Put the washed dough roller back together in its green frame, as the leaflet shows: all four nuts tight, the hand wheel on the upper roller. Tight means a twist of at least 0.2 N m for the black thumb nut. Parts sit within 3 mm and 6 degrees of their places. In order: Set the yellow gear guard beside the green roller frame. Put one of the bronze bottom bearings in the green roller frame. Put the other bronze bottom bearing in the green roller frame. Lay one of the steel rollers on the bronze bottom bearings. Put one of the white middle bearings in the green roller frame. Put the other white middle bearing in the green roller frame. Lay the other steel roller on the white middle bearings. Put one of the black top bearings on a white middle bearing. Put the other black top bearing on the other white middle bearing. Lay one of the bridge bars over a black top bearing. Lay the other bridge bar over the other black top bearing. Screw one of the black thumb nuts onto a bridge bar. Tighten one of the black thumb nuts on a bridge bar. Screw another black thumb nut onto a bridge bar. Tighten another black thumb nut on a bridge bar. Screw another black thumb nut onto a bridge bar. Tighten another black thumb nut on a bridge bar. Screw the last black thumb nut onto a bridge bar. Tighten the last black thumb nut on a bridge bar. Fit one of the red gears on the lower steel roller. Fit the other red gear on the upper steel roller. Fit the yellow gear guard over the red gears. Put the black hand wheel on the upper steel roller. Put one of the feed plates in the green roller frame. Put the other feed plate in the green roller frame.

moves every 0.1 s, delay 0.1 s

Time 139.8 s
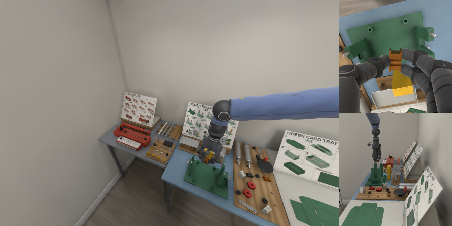C534 R556655355499600500421499561015t500480676i515518678m485519678e647528308

R457506523501483500500e464505529
R471512515501489500500e478510519
R486516507501494501500e490514510
R496511501
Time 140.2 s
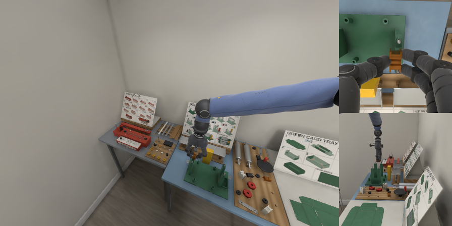C534 R541661363499600500409499542015t500480676i515518678m485519678e631530321

R499504499
hold
hold
hold
